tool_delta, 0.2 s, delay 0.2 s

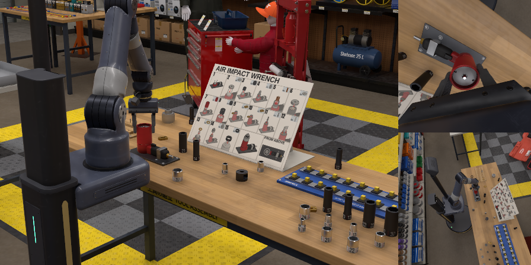R -211 735 2158, 0 100 0, -100 0 -4, 58. Base. Camera 833, 0 33 95, 100 0 0

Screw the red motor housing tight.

R499500499500500497515 B500500500
